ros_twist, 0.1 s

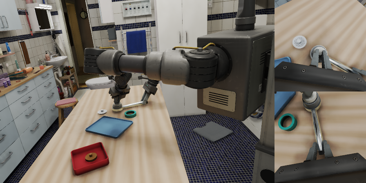R 611 40 18, 22 48 -85, 91 -41 0, 21. L 675 191 61, 57 -6 -82, -11 -99 0, 11. Base. Camera -274 780 506, 74 -58 -34, -65 -76 -10

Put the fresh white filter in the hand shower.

right_twist: {linear: {x: 0.000, y: 0.000, z: 0.000}, angular: {x: 0.00, y: 0.00, z: 0.00}}
right_gripper: {position: 0.015}
left_twist: {linear: {x: 0.000, y: -0.001, z: -0.044}, angular: {x: 0.00, y: 0.00, z: 0.00}}
left_gripper: {position: 0.009}
cmd_vel: {linear: {x: 0.000, y: 0.000}, angular: {z: 0.00}}
